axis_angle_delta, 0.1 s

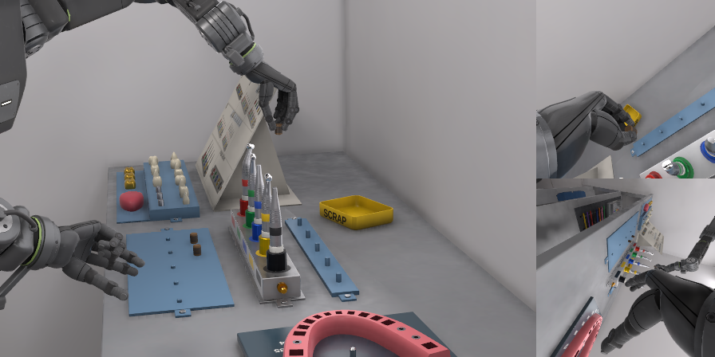R 423 -241 118, 85 15 -50, -18 98 0, 81, tips 12 -10 103, 20 89 104, 5 90 105, -8 34 55, -18 32 50. L 531 283 221, -1 -1 -100, -92 -40 1, 7, tips 13 -28 104, 18 -47 106, 3 -47 105, -11 -41 103, -24 -43 92. Base. Camera 807 -1239 514, -19 95 -25, 98 19 -3

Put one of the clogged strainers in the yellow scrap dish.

right position: 0.0 0.0 0.0; thumb: 0.0 0.0 0.0; index: 0.0 0.0 0.0; middle: 0.0 -0.1 0.0; little: 0.0 0.0 0.0
left position: 5.1 5.0 -1.8; rotation: 0.01 -0.19 -0.98 2.3; gripper: 0.0; thumb: 0.1 -0.9 -0.2; index: -0.1 0.6 -0.2; middle: 0.1 0.2 -0.1; ring: 0.0 0.0 0.0; little: 0.0 -0.1 0.0
base: 0.0 0.0 0.0
